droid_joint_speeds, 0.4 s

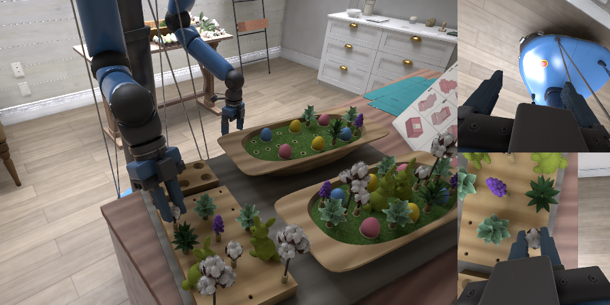R joints 29 0 103 9 -80 -21, 483 -400 889, 42 -6 -91, -14 -99 0, 22. L joints 2 -29 92 0 -62 -2, 198 220 682, 0 0 -100, 0 -100 0, 94. Torso joints 755. Base. Camera 826 -700 1339, -47 68 -57, 81 59 2

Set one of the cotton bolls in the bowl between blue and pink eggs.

[0.00, 0.01, 0.05, 0.00, -0.05, 0.01, 0.80, 0.00, 0.00, 0.00, 0.00, 0.00, 0.00, 0.00, 0.000, 0.000, 0.000, 0.000]
